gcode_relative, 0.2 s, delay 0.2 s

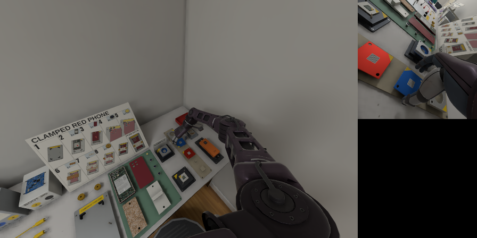R 508 -258 30, 0 3 -100, -2 100 3, 65, tips 13 0 105, 20 78 105, 5 78 105, -8 34 56, -18 33 51. Base. Head -28 44. Camera 123 -42 657, 63 -34 -70, -47 -88 0

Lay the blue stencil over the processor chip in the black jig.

G91 G1 X-0.2 Y0.1 Z-2.2 A0.0 B0.0 C0.0 S64.9
